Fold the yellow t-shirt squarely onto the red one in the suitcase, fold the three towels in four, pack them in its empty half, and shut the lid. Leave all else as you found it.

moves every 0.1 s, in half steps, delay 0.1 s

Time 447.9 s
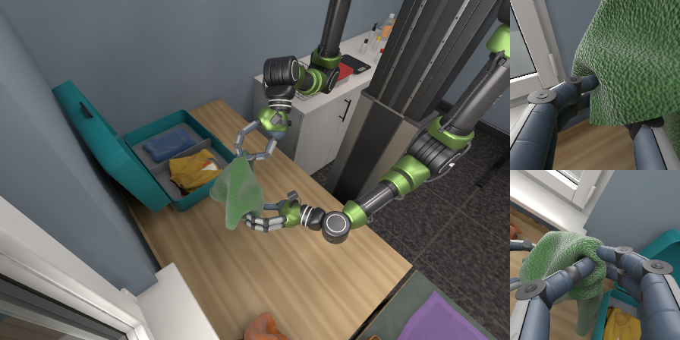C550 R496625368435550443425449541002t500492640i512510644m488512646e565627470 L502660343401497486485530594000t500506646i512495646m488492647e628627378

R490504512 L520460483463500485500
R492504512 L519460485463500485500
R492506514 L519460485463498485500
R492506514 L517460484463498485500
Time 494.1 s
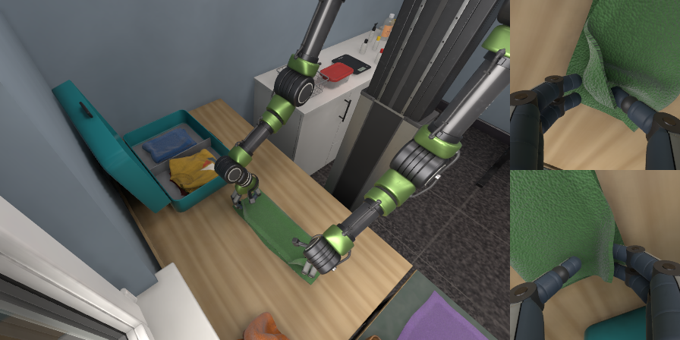C550 R497723395496600497407495465028t500477645i512522646m488522647e536620441 L554723333496600497542504590029t500524645i512478647m488478646e609624364

R499498498t500501500 L499498498t500488496i500510497m500509497
R497498497 L497498497t500485495i500512497m500511497
R497498497 L495498496t500490497i500508498m500508498
R495498496 L495498496t500498500i500502500m500502500
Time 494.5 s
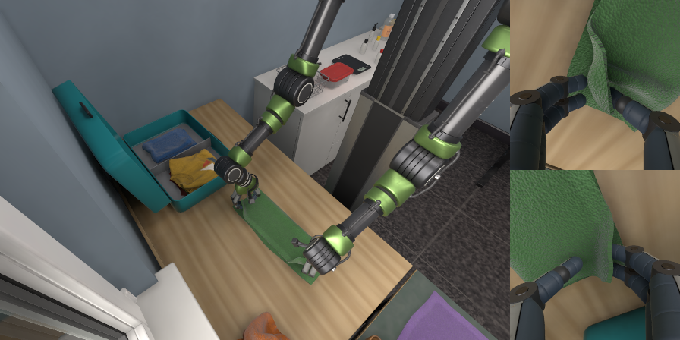C550 R497723394496600497407495465027t500478645i512521646m488521647e535619440 L554723333496600497542504590008t500512642i512487644m488487644e609623363

L495498496t500502502m500500501
R495498496 L495498496t500504503i500498502m500498502
R497498497 L495498496t500504503m500498502
R493496494 L493496494499500502500i500498501
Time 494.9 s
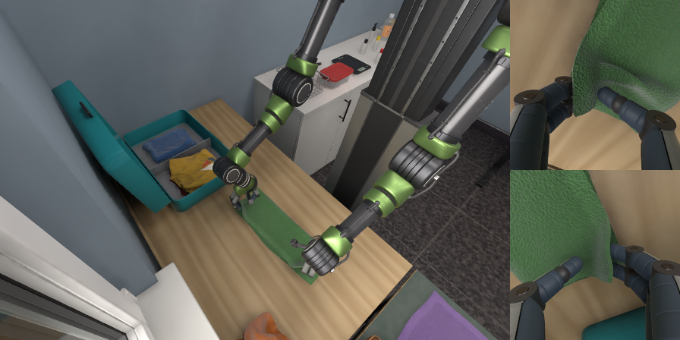C550 R496723393496600497407495465026t500478645i512521646m488521647e534618439 L552723332496600497543504590008t500513643i512487645m488487645e608623362

R490494491498500501500 L490494491497500503500t500506501i500495501m500495501
R484492485497498503500 L485492485t500508501i500492501m500493501
R482490482496500505500 L482490482496500505500
R480486482496500507500 L480486482496500505500
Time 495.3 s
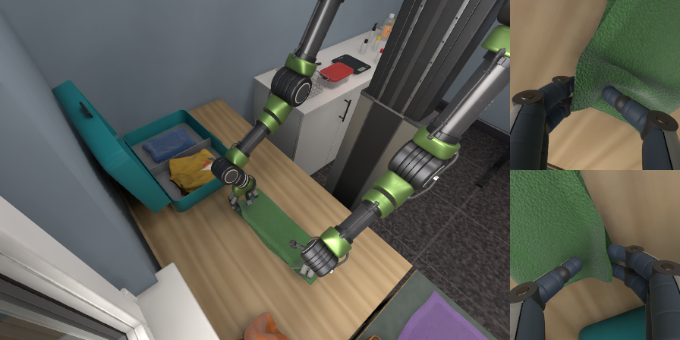C550 R494722392495600496407494465026t500478645i512521646m488521647e532617437 L551722330495600496542506590020t500520645i512482646m488482646e606623361

R482482482493500509500 L480482482494500507500
R484476485493500509500 L482476484493500509500
R487472488493500509500 L487472488493500510500
R491468493493500509500 L491468493493500510500
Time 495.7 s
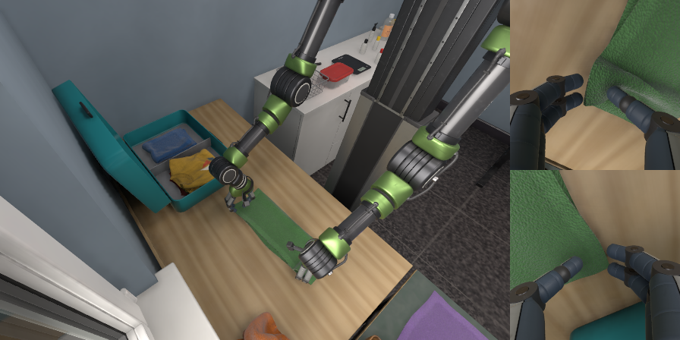C550 R490720389491599493407489465026t500478645i512521646m488521647e534618438 L547720327491599493542510590026t500522646i512479647m488479647e607623362

R495464496493500509500 L497464497493500509500
R500464500493500509500 L500464500493500509500
R503464503493500509500 L502464501494500507500
R505468504 L505468504494500507500
